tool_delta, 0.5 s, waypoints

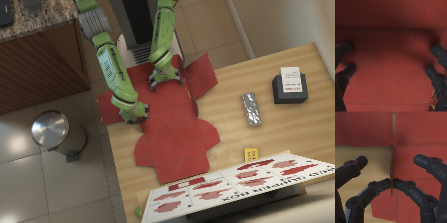R -219 1180 335, 0 100 0, 97 0 26, 64, tips 18 -40 146, 18 39 146, -18 8 143, -18 -6 142. L -102 1237 512, 0 100 -1, 97 0 25, 110, tips 18 63 146, 18 -63 147, -18 -63 147, -18 63 147. Base. Camera 1253, -7 95 29, 100 8 0

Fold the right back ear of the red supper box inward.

R542507492500501500501t500500500i500500500m500487494r500512494 L504502517500502500485t500501500i500506502m500500500r500493503
